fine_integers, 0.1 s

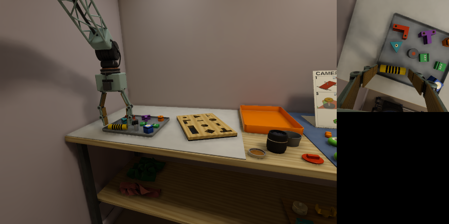R 1002 282 47, 0 0 -100, 19 -98 0, 115. Base. Camera 323 -232 327, 91 31 -29, 32 -95 -4
100246,28153,4740,-31265,-2953,73,11498,0,0,0

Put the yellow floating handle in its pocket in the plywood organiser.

100246,28153,4140,-31263,-2958,46,11496,3,-12,0
